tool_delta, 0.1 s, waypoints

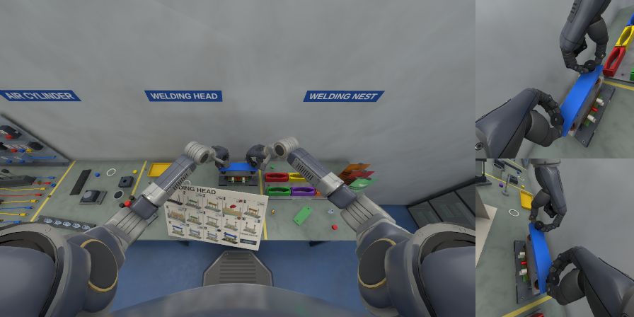R 80 647 427, 1 100 0, -75 0 66, 20, tips 16 30 124, 23 64 125, 6 66 125, -10 40 60, -21 39 55. L -76 648 428, 0 100 -1, -46 -1 -89, 20, tips 14 -30 124, 25 -64 125, 7 -65 125, -10 -40 60, -21 -39 54. Base. Head 0 54. Camera 821, 0 81 58, 100 0 0

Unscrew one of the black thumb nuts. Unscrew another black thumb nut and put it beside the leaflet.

R499501500500500432486t499512497i499495498m500493498r500501497l500500498 L500499499501499431486t502487497i498505499m500507497r500499499l500499499 B500500500 E500497
